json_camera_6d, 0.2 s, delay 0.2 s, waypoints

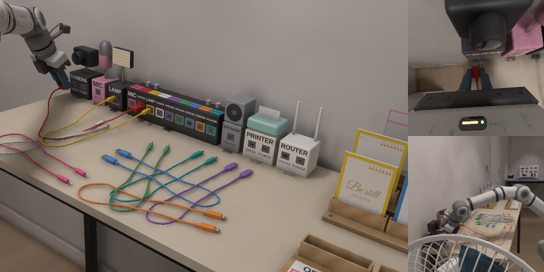R -428 -159 1387, 19 66 72, 83 29 -48, 19. Camera 508, 8 -91 -41
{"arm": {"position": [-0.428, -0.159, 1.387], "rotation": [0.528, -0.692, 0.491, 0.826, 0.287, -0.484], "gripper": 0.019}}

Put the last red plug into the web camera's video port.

{"arm": {"position": [-0.424, -0.161, 1.393], "rotation": [0.529, -0.692, 0.492, 0.826, 0.287, -0.484], "gripper": 0.000}}
